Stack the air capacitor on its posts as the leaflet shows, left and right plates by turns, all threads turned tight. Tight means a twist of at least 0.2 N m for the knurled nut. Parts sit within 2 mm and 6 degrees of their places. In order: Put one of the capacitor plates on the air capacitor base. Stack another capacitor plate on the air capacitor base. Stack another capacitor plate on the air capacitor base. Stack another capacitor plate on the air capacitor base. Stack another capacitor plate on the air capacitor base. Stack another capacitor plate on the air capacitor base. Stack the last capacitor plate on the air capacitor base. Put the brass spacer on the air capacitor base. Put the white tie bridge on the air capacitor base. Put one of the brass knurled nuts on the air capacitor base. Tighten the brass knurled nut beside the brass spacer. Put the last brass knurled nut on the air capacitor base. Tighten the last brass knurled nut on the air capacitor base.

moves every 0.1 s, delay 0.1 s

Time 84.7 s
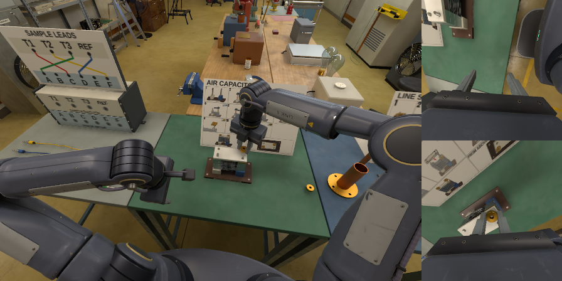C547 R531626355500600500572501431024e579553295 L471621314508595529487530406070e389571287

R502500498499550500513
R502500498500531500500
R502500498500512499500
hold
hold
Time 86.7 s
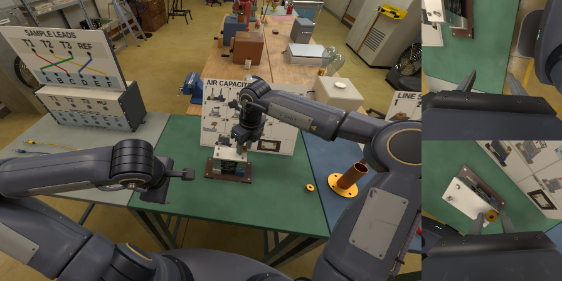C547 R531626355500600500571500571037e587561300 L470621314508595529487530406070e388572287

R500500499500438500500
R500499499500437500500
R501500499500438500500e508517509
R500499499500437500500
R501500498500437500500
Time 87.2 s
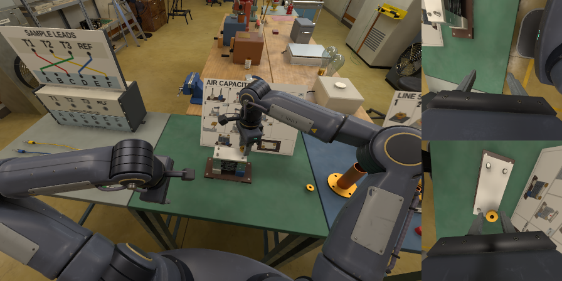C547 R531626355500600500468500595037e590568304 L470621314508595529487530406070e388572287

R500499498500436500500
R500500499499440500500
R500500500499444500500
R500500499500451500478
R501499499500471500500
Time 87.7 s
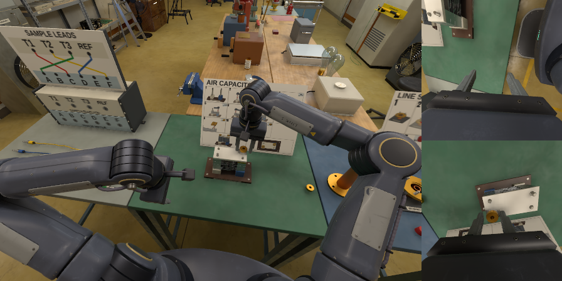C547 R531626355500600499401500515037e593576308 L470621314508595529487530406070e388572287

R501499498500488500500
hold
hold
hold
hold
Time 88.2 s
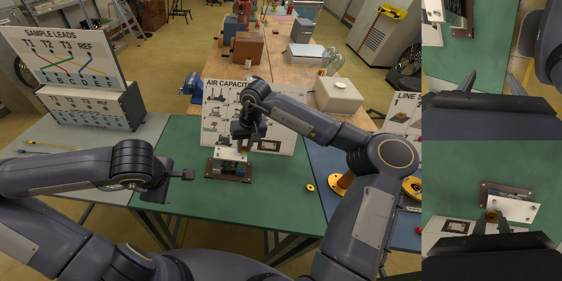C547 R531626355500600500401500488024e593577308 L470621314508595529487530406070e388572287

hold
R502499499500519499500
R502499499500540499500e498494498
R502499499500554499500
R502499499500559499500
R502499499500563499500
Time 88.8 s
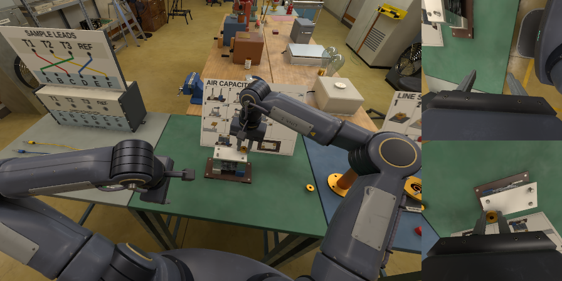C547 R531626355500600500415500553024e592573306 L470622314508595529487530406070e388572287

R502499499500563499500
R502499499500565499500
R502499499500563499500
R503499499500563499500
R503499498500564499500
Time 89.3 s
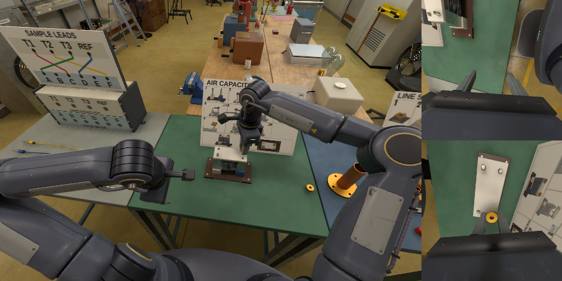C547 R531626355500600500509500600024e589566302 L470622314508595529487530406070e388572287

R503499498500565499500
R503499498500563499500e493489494
R502499498500564499500
R502499498500564500500
R502499498500563500500
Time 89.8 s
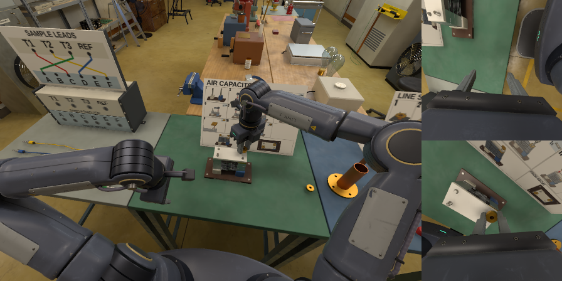C547 R531626355500600500594500535024e585559299 L470622314508595529487530406070e388572287

R502499498500564499500
R502499498500563500500
R502499498500564500500
R502499498499564500500
R502499498499563500500
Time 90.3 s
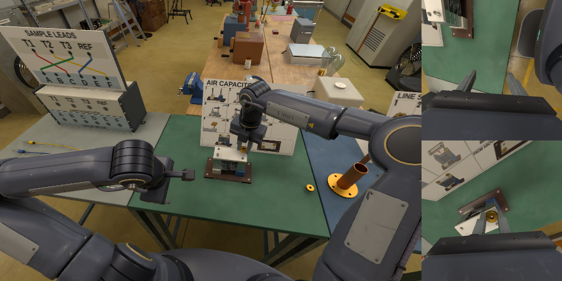C547 R531626355500600500579500439024e581554296 L470622314508595529487530406070e388572287

R502499498500557500500
R502499498500550500513
R502499498500531500500
hold
R501498499500503500500
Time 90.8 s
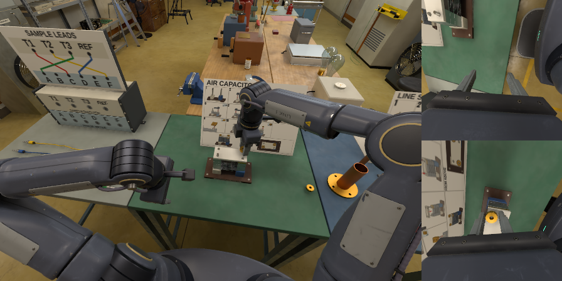C547 R531626355500600500512500401037e576550293 L470622314508595529487530406070e388572287

R500499499499498500500
R500499499500481500500
R500500499500462500500
R501500499500448500500
R501500499500442500500
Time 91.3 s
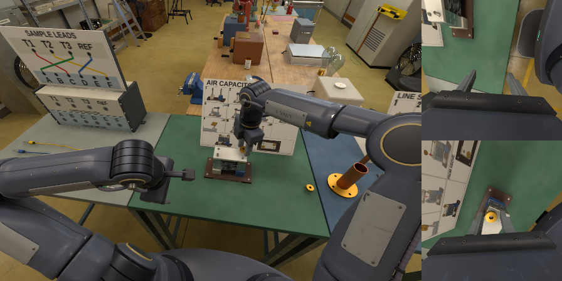C547 R531626355500600500545500411037e577551294 L470622314508595529487530406070e388572288

R501499499500438500500
R500499499500438500500
R500499499500438500500
R500499499500438500500
R500500499500438500500e512515509
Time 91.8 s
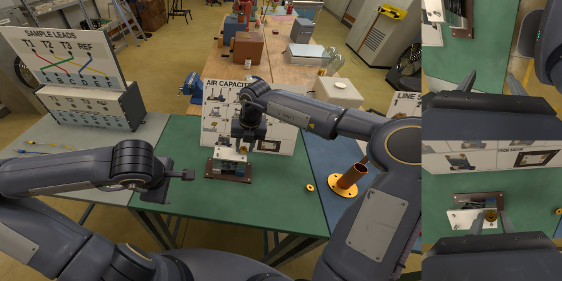C547 R531626355500600500599500512037e583557298 L470622314509595529487530406070e388572288

R501500499500438500500
R501500499500438500500
R500499499500439500500
R500499499499437500500
R501499499499437500500
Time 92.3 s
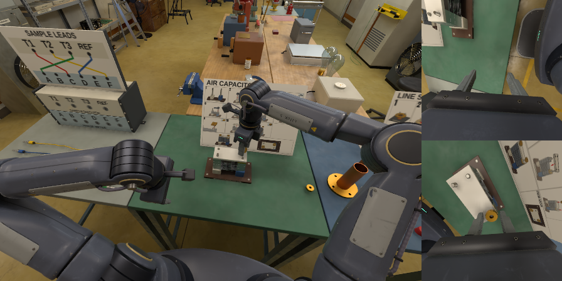C547 R531626355501600500533500595037e588564302 L470622314508595529487530406070e388572288

R501500499500438500500
R500500498500439501500
R500500498500438500500
R500499499500437500500
R500499499500437500500
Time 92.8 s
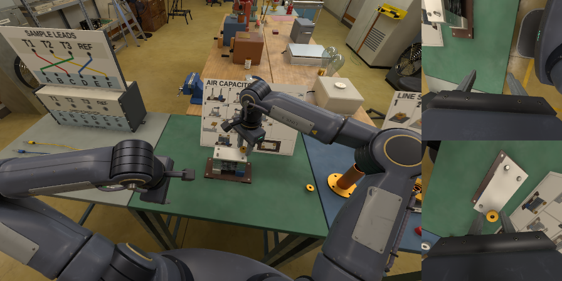C547 R531626355500600500430500571037e592571305 L470622314508595529487530406070e388572287

R501499499499438500500e504518509
R501500499500443500500
R500500499500452500478
R500499499500471500500
R500500499500488500500
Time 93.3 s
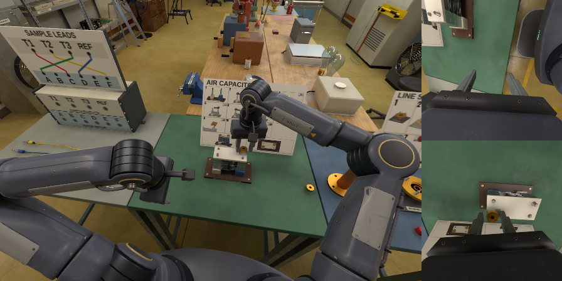C547 R531626355500600500400500490037e593578308 L470621314508595529487530406070e388572287

hold
hold
hold
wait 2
R502499499500520499500
R502499499500540499500
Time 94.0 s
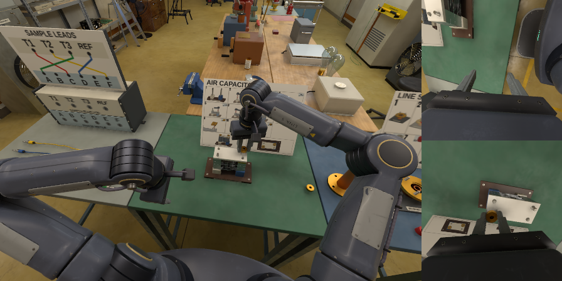C547 R531626355500600500400500498024e593577308 L470621314508595529487530406070e388572287

R502499499500553499500
R502499499500559499500
R502499499500563499500e496487494
R502499499500564499500
R502499499500563499500
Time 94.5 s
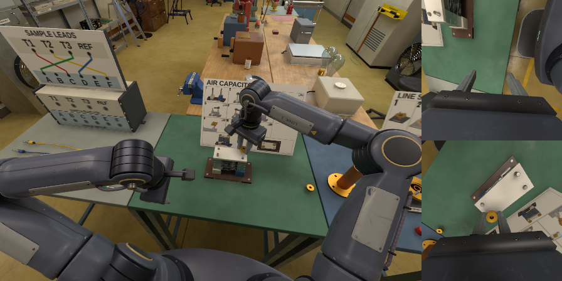C547 R531626355500600500438500578024e592572306 L470621314508595529487530406070e388572287

R502499499500563499500
R502499498500563499500
R502499498500564500500
R502499498500565500500
R502499498500563499500
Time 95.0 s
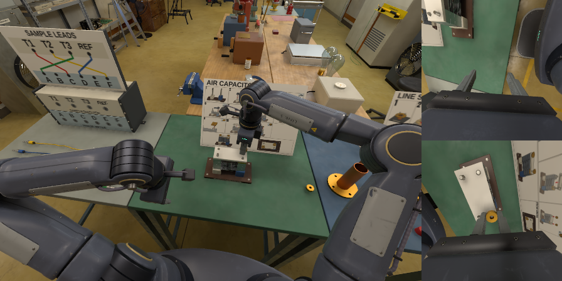C547 R531626355500600500543500590024e589564302 L470622314508595529487530406070e388572287

R502499498500563499500
R502499498500563500500e492490494
R502499498500563500500
R502499498500563500500
R502499498500564500500
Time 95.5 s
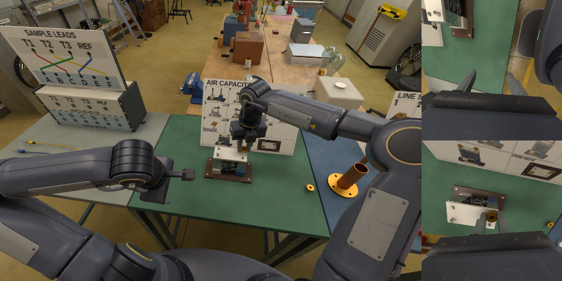C547 R531626355500600500600500502024e584558298 L470621314508595529487530406070e388572287

R502499498500565500500
R502499498500564500500
R502499498500562500500
R502499498500558500500
R502499498500549500513
